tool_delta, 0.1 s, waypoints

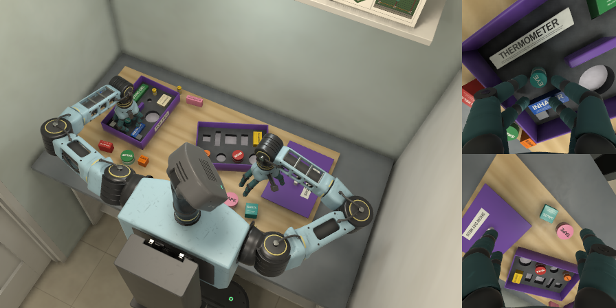R 150 1356 699, 0 100 0, -95 0 -33, 112, tips 19 -66 131, 19 66 131, -19 66 131, -19 -66 131. L -345 1492 1022, -1 100 0, 85 1 53, 32, tips 18 24 131, 19 -24 131, -19 -22 131, -19 23 131. Base. Camera 1555, 3 86 51, 100 -3 0

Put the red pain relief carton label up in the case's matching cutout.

R501500500 L497486470499499499499t500499500i500500500m500499500r500500500 B500500500
